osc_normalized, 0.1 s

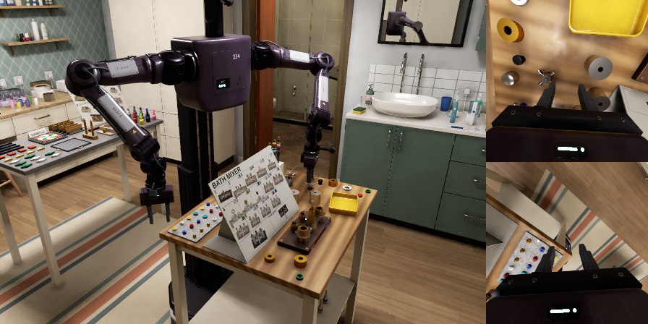R 203 -401 110, 0 0 -100, -51 -86 0, 47. L 333 294 83, 0 0 -100, 47 -88 0, 45. Base. Camera 1231 -950 814, -67 62 -40, 68 73 -1

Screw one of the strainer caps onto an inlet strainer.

[0.000, 0.000, 0.000, 0.000, 0.000, 0.000, 0.15, -0.089, 0.131, -0.011, -0.002, -0.003, 0.015, 0.14, 0.000, 0.000, 0.000]
